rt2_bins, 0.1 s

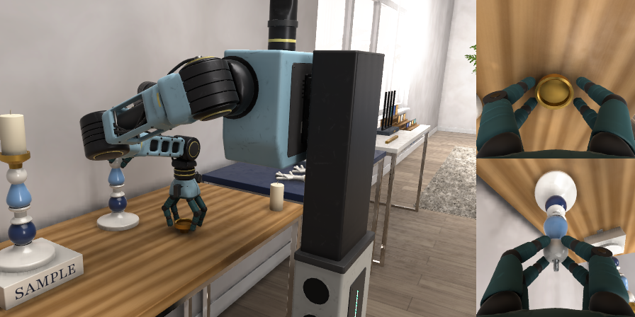R 559 41 199, 24 41 -88, -87 50 0, 15, tips 19 -15 130, 19 16 130, -19 17 131, -19 -17 131. L 357 -28 32, 0 0 -100, -98 -17 0, 59, tips 19 38 131, 19 -38 131, -19 -37 131, -19 37 131. Base. Camera -385 826 485, 54 -81 -23, -83 -56 3

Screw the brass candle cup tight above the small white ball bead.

0 128 128 128 128 128 128 255 128 128 128 128 129 128 128 130 129 128 126 129 128 128 128 128 128 128 126 128 126 128 128 130 128 128 130 128 128 126 128 128 128 128
